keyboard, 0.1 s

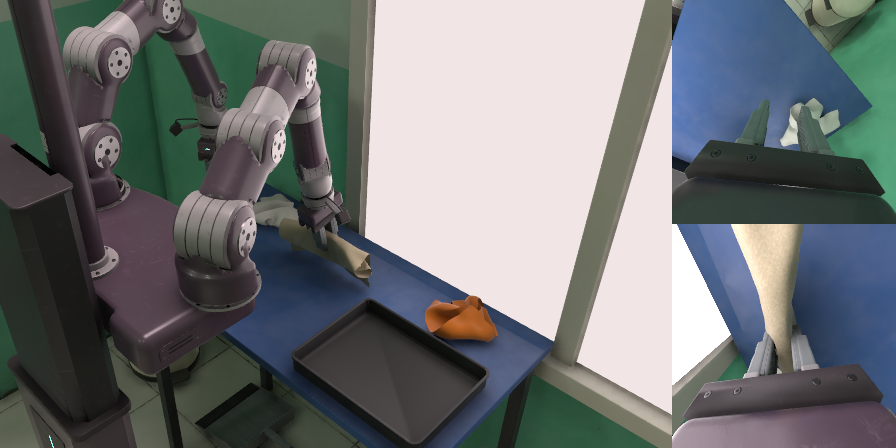R -7 943 1275, 14 98 15, -67 21 -71, 23. L -271 889 1447, 0 100 0, 22 0 98, 41. Base. Camera 1041, 1 58 82, 100 -1 0

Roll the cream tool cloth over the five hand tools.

R> d1 f1 w1 x6
